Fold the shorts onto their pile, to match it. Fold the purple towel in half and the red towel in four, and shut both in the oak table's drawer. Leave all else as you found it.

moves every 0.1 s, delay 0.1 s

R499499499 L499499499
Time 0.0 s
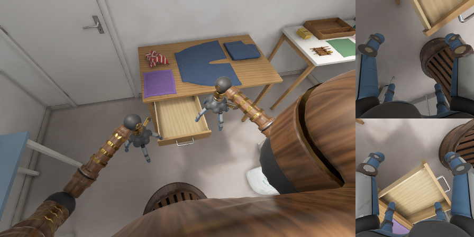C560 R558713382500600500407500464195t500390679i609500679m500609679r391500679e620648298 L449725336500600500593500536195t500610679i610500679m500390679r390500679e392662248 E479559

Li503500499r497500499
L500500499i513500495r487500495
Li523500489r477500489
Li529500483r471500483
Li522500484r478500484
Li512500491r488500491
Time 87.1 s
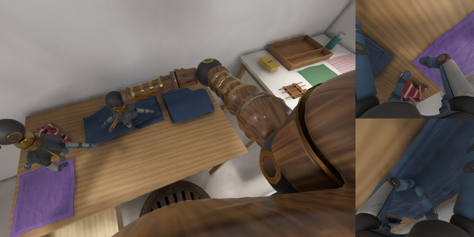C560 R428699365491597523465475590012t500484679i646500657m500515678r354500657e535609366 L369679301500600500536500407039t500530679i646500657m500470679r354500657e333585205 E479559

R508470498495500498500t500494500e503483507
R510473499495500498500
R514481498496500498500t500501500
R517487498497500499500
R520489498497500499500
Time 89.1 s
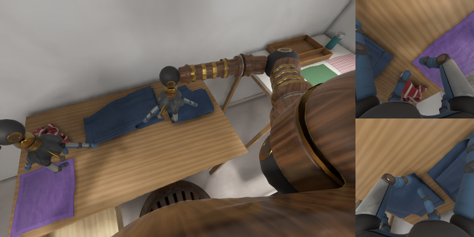C560 R495678362499600502464498593030t500475679i646500657m500524679r354500657e597596363 L368680301500600500536500407039t500530679i646500657m500470679r354500657e332585205 E479559

R528500499e524496489
R515500499499500499500e512497495
Re501499500
hold
hold
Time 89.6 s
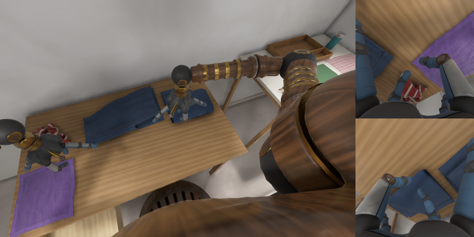C560 R505678361500600500464500593030t500475679i646500657m500524679r354500657e609594358 L368679301500600500536500407039t500530679i646500657m500470679r354500657e332585206 E479559

hold
hold
R498499503500498500500t500495500m500506500 L503499500500502500500t500505500m500495500
R493499507500495500500t500489500m500511500 L504499502500504500500t500506500m500494500
R489500511500491500500 L506499503500506500500
R486500514500489500500 L508499504500507500500
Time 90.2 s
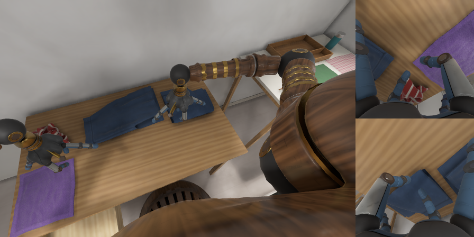C560 R503678363500600500461500592040t500470679i646500657m500529678r354500657e606594360 L369679301500600500533500406047t500534679i646500657m500467679r354500657e332585207 E479559

R482499515500487501500e480493512 L511500505500509500500
R481499516500485501500 L512500506500510500500
R480499517501485500500m500501500 L512499507500510500500e498497517
R480499516501485500500 L512499507500510500500e498496517
R479499515500485501500 L513500508500510500500
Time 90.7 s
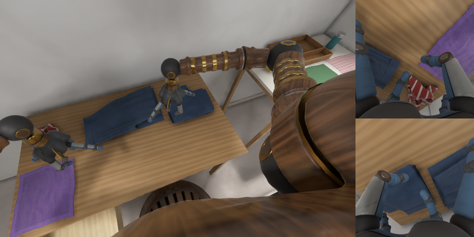C560 R494678372500600500438500579052t500464679i646500657m500535679r354500657e596590366 L374679304500600500517500401051t500535679i646500657m500464679r354500657e331584213 E479559

R479500515500486501500 L513500508500510500500
R480500514501486500500 L514499508500510500500
R479499514501485500500 L514500508501510500500
R479499513500485501500 L514500509501510500500
R479499512500485501500e476495507 L514500509500510500500
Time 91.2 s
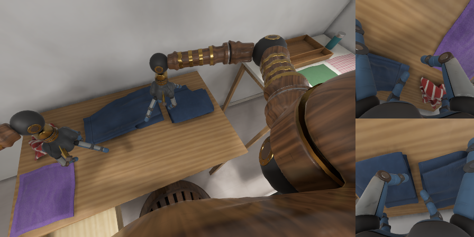C560 R481678380500600500418500558052t500464679i646500657m500536679r354500657e583588370 L381680309500600500497500400051t500535679i646500657m500464679r354500657e331584221 E479559

R480499512501485500500 L515500510500510500500
R479499512501485500500 L515500510500510500500
R479499511500486501500 L515500509500510500500
R479500510500486501500 L516500509500510500500e502498523
R480500510501485501500 L516500510500510500500
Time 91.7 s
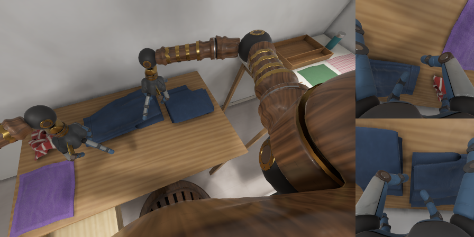C560 R469678387500600499405500532052t500464679i646500657m500536679r354500657e571586373 L389680315500600500478500402051t500535679i646500657m500464679r354500657e332584231 E479559

R480499509501485501500 L516500511500510500500
R479499508501485500500 L517500511501511500500
R478500508500485500500e472496502 L518500511501512500500
R478500508500486500500 L519500512500513500500
R478500508501486501500 L519501513500513500500
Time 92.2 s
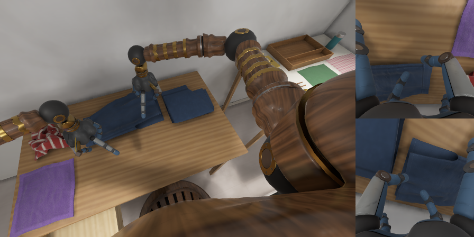C560 R457679392500600499400500503052t500464679i646500657m500536679r354500657e557585375 L397681321500600500458500409051t500535679i646500657m500464679r354500657e333583243 E479559

R478502507501485501500 L520501513500512500500
R478502506501485501500 L521501513500512500500
R477503505500485501500 L521501514500512500500e509501528
R477503505500485500500 L521501515501512500500e510498529
R477504505501486500500 L521502515501512500500e511500528
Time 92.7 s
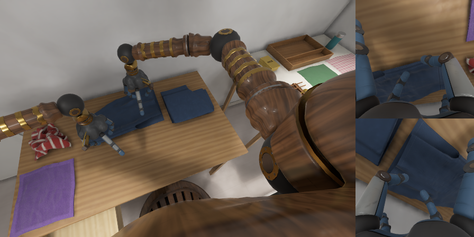C560 R444680396500600499403500475052t500464679i646500657m500536679r354500657e544586374 L408682329500600499437499422051t500535679i646500657m500464679r354500657e337584257 E479559

R476504504501486501500 L521503515500513500500
R476505502501485501500 L521503515500513500500
R477505502501485501500 L520503516501512500500
R477506501501485500500e469503491 L519504516501512500500
R477507500501486500500e468503490 L518504516500512500500
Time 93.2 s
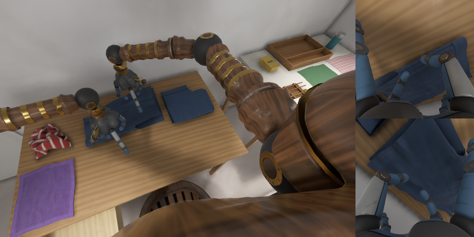C560 R430683398500600499414500448052t500464679i646500657m500536679r354500657e528587371 L419684337500600500420500439051t500535679i646500657m500464679r354500657e344585271 E479559

R477508499501486501500e470507489 L516505516500512500500
R477510498500487501500e469509487 L515507516501511500500
R479516497500492501500e468512485 L512514517501506500500
R481522496e470515483 L507519518
R485522496 L504519516
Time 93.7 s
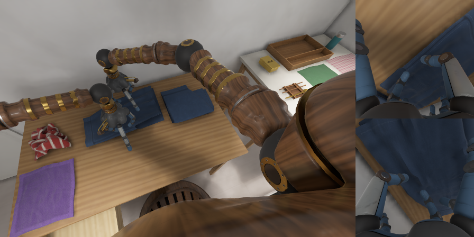C560 R417689398500600499429499429052t500464679i646500657m500536679r354500657e512590365 L426689347500600500410500456051t500535679i646500657m500464679r354500657e351587283 E479559

R490517496 L502515512
R496508498 L502507506
Rr498500498
R502498499501500500500
L501499499500500500500
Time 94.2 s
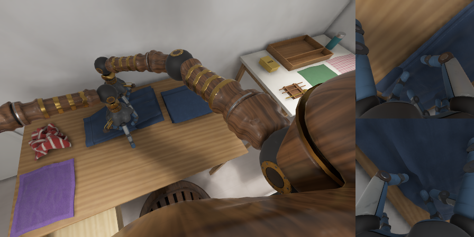C560 R412697397500600499429499429052t500464679i646500657m500536679r354500658e505595360 L428696352500600500410500456051t500535679i646500657m500464679r354500657e355591286 E479559

Rr500500499
L500500500
R501501499r498500498 L500502500
R501503499r497500497 L501504500
R501504499r497500497 L501506500
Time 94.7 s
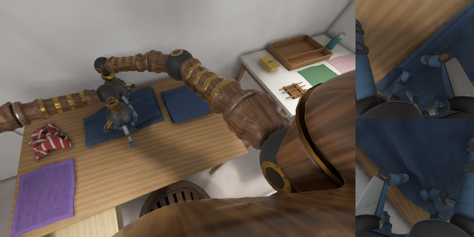C560 R412698397500600500429500429052t500464679i646500657m500536679r358500661e505595360 L427696353500600500410500456051t500535679i646500657m500464679r354500657e355592286 E479559

R501505499r495500496 L500508499
R501507499r495500496 L500509499
R501507499 L500509500
R502505499r500500499 L500507500
R502503500 L500505500
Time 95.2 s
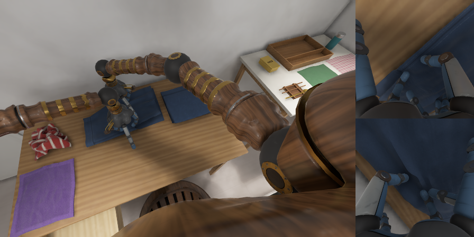C560 R411701397500600500429500429052t500464679i646500657m500536679r354500658e503598358 L427701353500600500410500456051t500535679i646500657m500464679r354500657e356595286 E479559

Rr498500498 L501502500
Rr497500497
Rr497500497
Rr497500497
R502500499r497500497
Rr497500497 L501501499
R502501499
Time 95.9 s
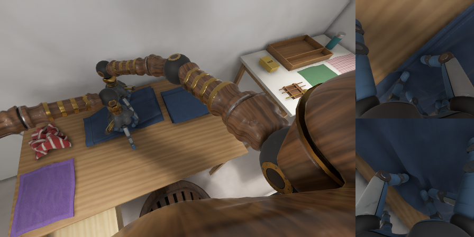C560 R412703397500600500429500429052t500464679i646500657m500536679r360500663e503598358 L427703353500600500410500456051t500535679i646500657m500465679r354500657e356595286 E479559

R501501499r494500495 Lt500501501m499499500
R501501499 L501501500
Rm500500501r495500496 L501502500
R502502499r497500497 Lt500501500
L501501499
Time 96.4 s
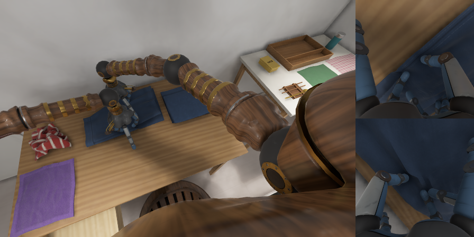C560 R411703397500600500429500429052t500464679i646500657m500536679r355500659e503599358 L427703353500600500410500456051t500535679i646500657m500465678r354500657e356596286 E479559

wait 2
Rt500499501
R502501499 Lm499498501
Rm499500500
R501502499 L501502500
hold
L501501499t500502501
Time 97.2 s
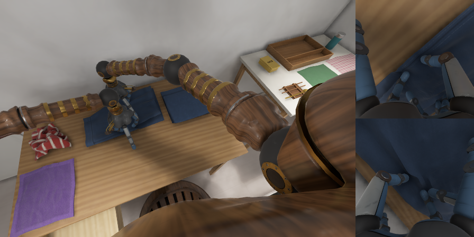C560 R411703397500600500429500429052t500464679i646500657m500536679r354500658e503599358 L426703353500600500410500456051t500536679i646500657m500465678r354500657e356596286 E479559

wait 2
Rt500503500m500497500 Lt500498501m500501501
Rt500505500m500495500 Lt500495500m500504500
Rt500505500 Lt500495500m500505500
Rt500505500m500495500 Lt500494500m500505500
R502501499t500506500m500495500 L501502500t500495500m500505500
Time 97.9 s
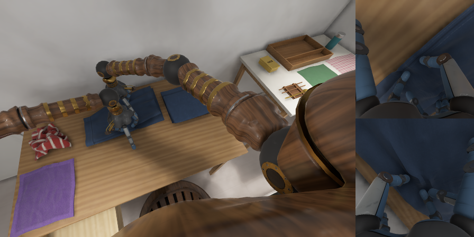C560 R411703397500600500429500429045t500468679i646500657m500533679r354500658e502599358 L426703353500600500410500456043t500531679i646500657m500468679r354500657e356596286 E479559

Rt500506500m500494500 Lt500494500m500505500
Rt500506500m500494500 Lt500494500m500505500
R501502499t500506499m500494499 Lt500494500m500505500
Rt500507499m500493499 Lt500494500m500506500
Rt500506499m499493499 L501502499t500494500m500506500
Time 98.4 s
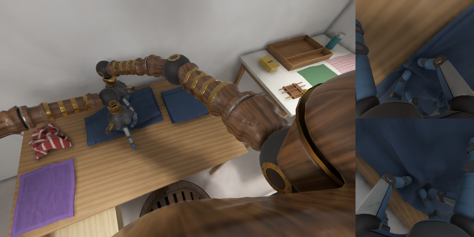C560 R411703397500600500429500429031t500476679i646500657m501527679r354500658e502598358 L426703353500600500410500456030t500523680i646500657m500473679r354500657e356596286 E479559

Rt500505500 Lt500494499m500506499
Rt500505500m499494500 Lt500493499m500506499
Rt500505500m500494500 Lt500494499m500506499
Rt500506500m500497500 Lt500494500m500506500
Rt500506499m500500499 Lt500494500m500501500
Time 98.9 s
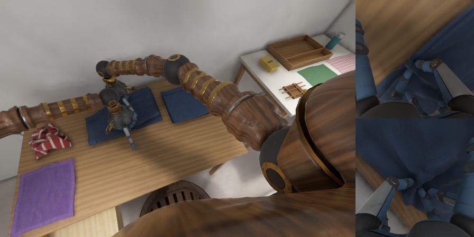C560 R411703397500600500429500429018t500483679i646500657m500521680r354500658e502599358 L426703353500600500410500456016t500515679i646500657m500480679r354500657e356596286 E479559

R502502499t500506499 Lt500492495i498500501m500511494r502500502
Rt500506499 L501502498t500478486i495500505m500532480r506500505
Rt500506500 Lt500469475i492500506m500546464r507500506
Rt500507496i499500501m500489495r501500501 Lt500467474i492500506m500545462r508500506
Rt500520486i496500504m500469482r506499505 L502501499i492500506r508500506
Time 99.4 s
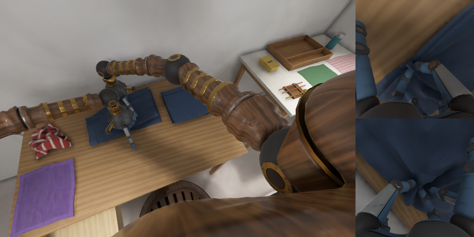C560 R411703397500600500429500429012t500491680i646500657m500522679r354501658e503598358 L426703353500600500410500456004t500510677i640500663m500486676r359500662e356596286 E479559

Rt500530476i493500506m500455466r508500506 Lt500468475i492500505r508500506
Rt500530475i492500506m500455463r508500506 Li492500505r508500505
R502501500i492500506m500456463r508500506 Li492500505r508500505
Ri492500506r508500505 L502502499i492500505r508500505
R501501499501501500500i492500505r508500505 Li492500505r508500505
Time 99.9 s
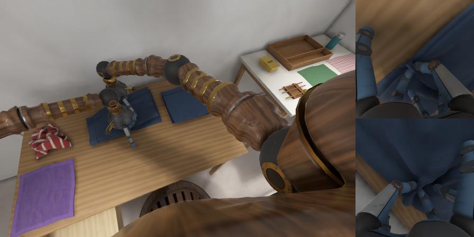C560 R412703397500600499429500429002t500495676i636500665m500516677r365500666e503599358 L426703353500600500410500456003t500510677i628500671m500486676r372500671e356596286 E479559

Ri492500505r508500505 Li492500504r509500505
Ri492500505r508500505 Li492500504r506500503
R502502500i492500505r508500504 Li494500503r504500502
Ri491500505r508500504 Lr503500501
Ri492500504r507500504 Lr503500501
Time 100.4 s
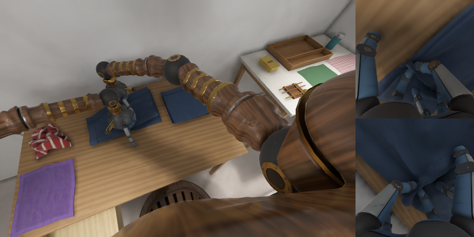C560 R411703397500600500429500430002t500495676i624500673m500516677r378500673e503599358 L426703353500600500410500456003t500510677i617500677m500486676r380500675e356596286 E479559

Ri493500503 Lr503500501
Rr504500502 Lr503500501
R501501500 L502502498
hold
hold
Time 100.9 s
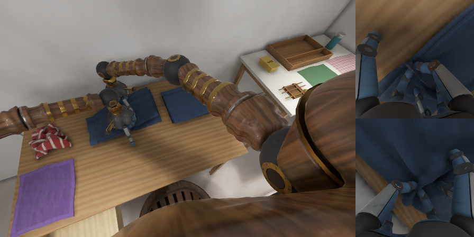C560 R411703397500600500429500430002t500494676i617500676m500516677r385500677e503599358 L426703353500600500410500456003t500510677i616500677m500486676r383500676e356596286 E479559

R502498499 L502499499
R502494499 L502495498
R502489499500501501500 L502490498
R502484498 L502485499500501499500
R502481497500502500500 L502482499m499543463
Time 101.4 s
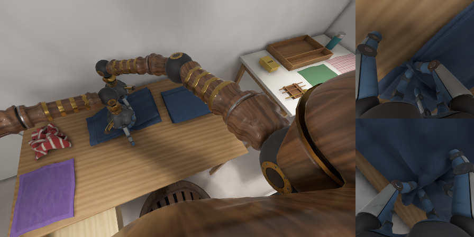C560 R412700397500600500428500430002t500494676i616500677m500516677r385500677e505598359 L427700353500600500410500456003t500510677i616500677m501486676r384500677e356595285 E479559

R501479497500502500500 L502480498
R501478498500502500500 L502480498499500500500
R502479498 L502480498
R502480497500502500500e501490503 L503479499e498488503
R502480498e500489503 L502480498e498487502
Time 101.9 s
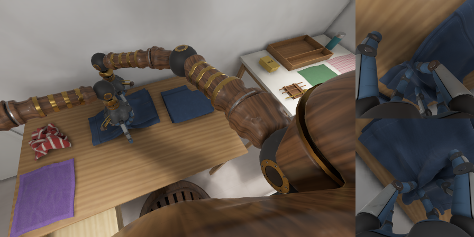C560 R412690396500600500426500433002t500494676i616500677m500516676r385500677e508593362 L427690352501600500410500457003t500510677i616500677m501486676r384500677e353590285 E479559

R502479498500502500500e500491502 L502480498
R502479497499502500500e500492502 L502479498
R502479497499502500500e500491502 L503480498
R502480498 L502481497
R502481498500501500500 L502481497
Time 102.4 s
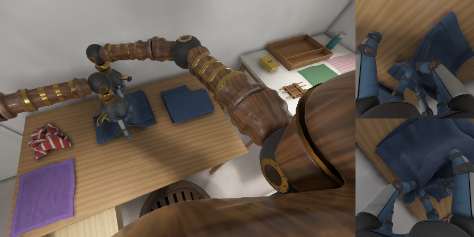C560 R413678395500600500424500435002t500494676i616500677m500516676r385500677e511586365 L428678351501600500410500457003t500510677i616500677m501486676r384500677e352583285 E479559

R502483498500502500500 L502483498
R502486498 L503487498
R501490498 L502491498
L502495499
R501498499
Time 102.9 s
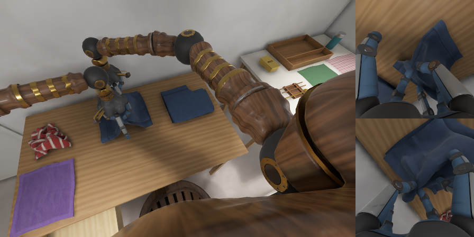C560 R413671394500600500422500437002t500494676i616500677m500516676r385500677e513582367 L428672351501600499410500457003t500510677i616500677m501486676r384500677e351579285 E479559

L501499499
L501499499
hold
R502497499 L502498499
R502493499 L502494499
R501488499500501500500 L502489499500499500500
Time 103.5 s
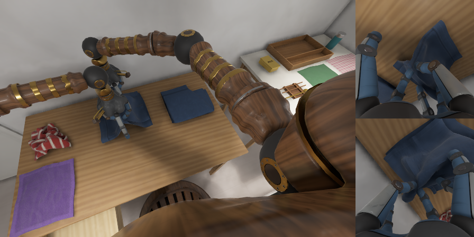C560 R413671394500600500423500437002t500494676i616500677m500516676r385500677e513582367 L428671351501600499410500457003t500510677i616500677m501486676r384500677e351579285 E479559

R501482499500502500500 L502483499e499489501
R502477499 L502477498500499500500
R503474500500502500500e501487501 L503473498500498500500
R504472500500502500500e500485502 L503472498500498500500
R504471500500502500500e502486501 L504472499500498500500
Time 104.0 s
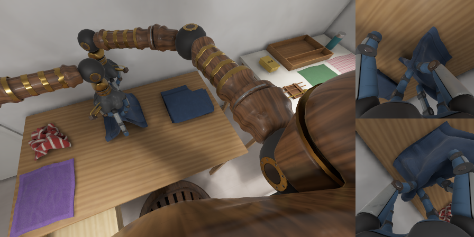C560 R413662394500600500421500439002t500494676i616500677m500516676r385500677e514577368 L429662350501600500411500454003t500510677i616500677m501486676r384500677e350573284 E479559

R505472500500502500500e503488501 L504473499
R505473500500503500500e503488501 L504474500
R506475499500505500500e503490501 L504475499500501500500
R509473501499507500500e506489502 L504473500500503500500
R512472502499508500500e507486503 L505473500500505500500
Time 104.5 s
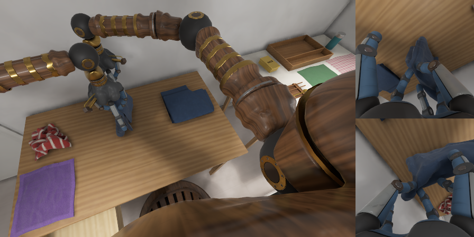C560 R415648394500600501418500443002t500494676i616500677m500516676r385500677e517570370 L430648350501600500412501453003t500510677i616500677m501486676r384500677e350565285 E479559

R516474503500509500500 L506474501500506500500
R518472504500509500500 L506473502500506500500
R520476505500509500500 L506477501499506501500
R520479505500509500500 L506480502500506500500e505489506
R521484505499509500500 L507484503500506500500
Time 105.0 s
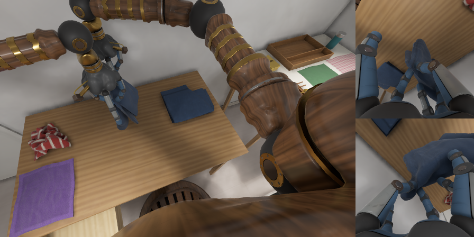C560 R423633396499600501409500458002t500494676i616500677m501516676r385500677e526561372 L432633351500600500407500463003t500510677i616500677m500486676r384500677e351557286 E479559

R521487505499510500500 L507487503500507500500
R522490506500510500500 L508490504500508500500
R523490507500511500500 L508490505500508500500
R524491507500511499500 L509491507500508500500
R525491507500511499500e515496502 L510492508500508500500
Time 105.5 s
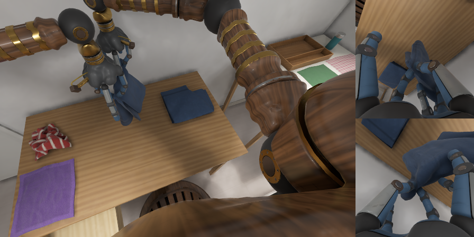C560 R434628400499600501403499476002t500494676i616500677m501516676r385500677e537559375 L435628353500600500403500476003t500510677i616500677m500486676r384500677e353555289 E479559

R526492508499511500500e518496502 L510493508500508500500
R527494508499511500500m499457464e521497501 L510494509500508500500
R526495507500510500500 L511495510501508500500e511498512
R526496508500510500500 L511496510501508500500
R526496508500511500500 L510497510500508500500
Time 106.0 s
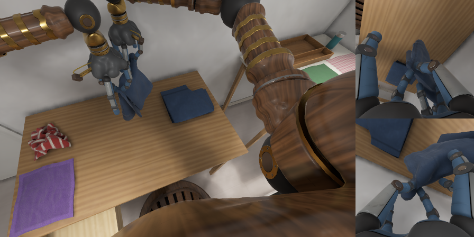C560 R448624404500600500400500497002t500494676i616500677m501516676r385500677e549555375 L440624359500600500400500491003t500510677i616500677m499486676r384500677e358553295 E479559

R525499507500511500500 L510499510500509500500
R524499507500511500500 L510499512501509500500
R525499507500511499500 L510499512501509500500
R525498507500511499500e515499499 L509499512500509500500
R525498506500511500500e515498499 L510499512500509500500
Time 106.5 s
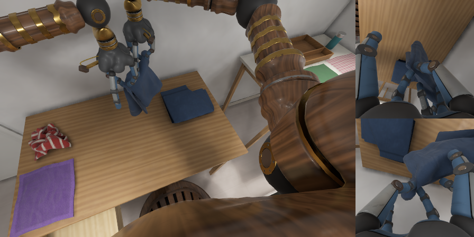C560 R461623409500600501402500518002t500494676i616500677m501516676r385500677e561556375 L445623366500600500400500508003t500510677i616500677m498486676r384500677e364554301 E479559

R525499506500511500500e518501498 L510499513501509500500
R525499507500511500500e517503498 L510499515501509500500
R524499507500511500500e515501498 L510499515500509500500
R524499507499511500500e513499498 L510499515500509500500
R524498508499511500500 L510499516501510500500
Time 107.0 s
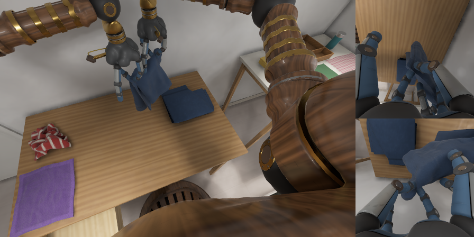C560 R475623413500600501407499538001t500495676i616500677m502516676r385500677e572555374 L451623374500600499403500526003t500509677i616500677m497487676r384500677e371555307 E479559

R524498508500511500500 L510499517501509500500
R523499508500511499500 L510499518501509500500
R523499508500510499500 L511499518501510500500e520501514
R523500508500510500500 L511500519501510500500e520500513
R524500508501511500500 L511500521501510500500e522503514
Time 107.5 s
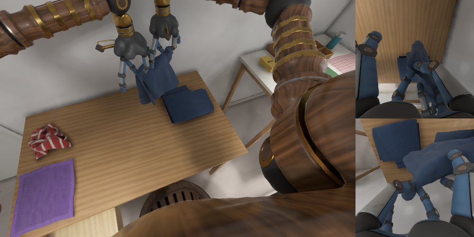C560 R488623419500600500417500556001t500495676i616500677m502515676r385500677e582555372 L457624385500600499410500543003t500509677i616500677m496487676r384500677e380555314 E479559

R524501509501511500500 L512500522501510500500e522505513
R523501509500511500500 L512501522501509500500e525503514
R522501509500511500500 L512502523501509500500
R522501509500511499500e508500497 L512502523501510499500
R521502509500511499500 L512502522501510499500
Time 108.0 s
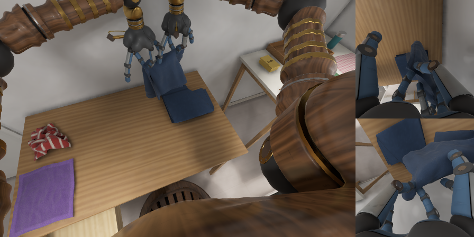C560 R501624424500600500431500572001t500495676i616500677m502515676r385500677e591555369 L463624398500600499420500559002t500509677i616500677m495487676r384500677e392556321 E479559

R520502510500510500500 L511503521501509500500
R519503510500508500500 L512504521501508500500
R518504510501507500500 L512505521501507500500
R517506511501507500500e503503499 L512506521501506500500
R516507511500507500500 L511507521501506500500
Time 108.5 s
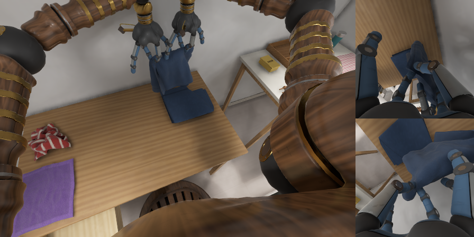C560 R512627431500600500445500583001t500495676i616500677m503515676r385500677e596557367 L470627410500600499431501572002t500509677i616500677m494487676r384500677e407559327 E479559

R514506510500506499500 L510507519502506500500
R512506509501505499500 L509507517502505500500
R508505507501504500500 L507505512501504500500
R506503505500503500500 L505503507
L502501503501501500500
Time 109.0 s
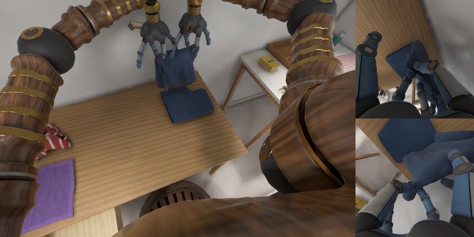C560 R519631437500600500454500589001t500495676i616500677m503515676r385500677e598559366 L476631421500600499439501579002t500509677i616500677m494487676r384500677e422562331 E479559

R500498499
R499498498501500500500
hold
hold
hold
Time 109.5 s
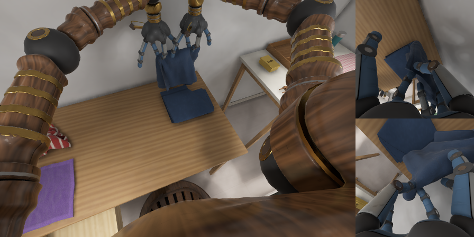C560 R520632438500600500455500589001t500495676i616500677m503515676r385500677e598559366 L477632423500600500440500580002t500509677i616500677m494487676r384500677e424562331 E479559

L499498498
R498498498 L498498498
hold
hold
R500498498
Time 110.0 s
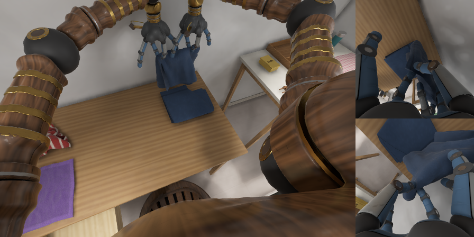C560 R520632437500600500455500589001t500495676i616500677m503515676r385500677e598559366 L476632423500600500440500580002t500509677i616500677m494487676r384500677e423562331 E479559

hold
hold
hold
hold
hold
hold
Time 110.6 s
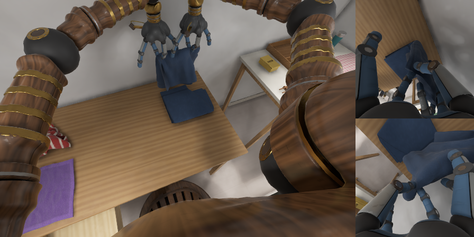C560 R520632437500600500455500589001t500495676i616500677m503515676r385500677e598559366 L476632423500600500440500580002t500509677i616500677m494487676r384500677e423562331 E479559

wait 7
R499503498 L499503497
R499507498 L499507497e506504501
R499512498 L499512498e506506501
R499515498 L499515498e507508501
R500518498 L499518497
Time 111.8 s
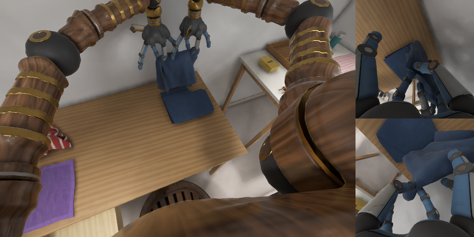C560 R520636437500600501455500589001t500495676i616500677m503515676r385500677e598562367 L476636423500600500440500580002t500509677i616500677m494487676r384500677e423564331 E479559

R500516498 L499516496501500500500
R502515493503500501500e505510498 L501515492504500501500
R503513487505500502500e515509493 L503513487506500502500
R506511482506501503500e521508490 L505511482506500502500
R507511479506500503500 L507511479506500502500
